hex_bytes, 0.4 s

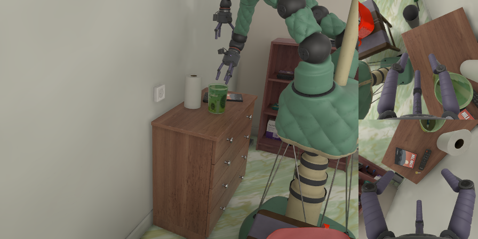R 262 234 1803, 0 100 0, -73 0 -69, 102. L 238 399 1496, -35 82 -46, -90 -14 42, 51. Camera 627, 1 39 92, 100 -3 0

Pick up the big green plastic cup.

8017FB80080080080000145F80F6CD69C946B47812
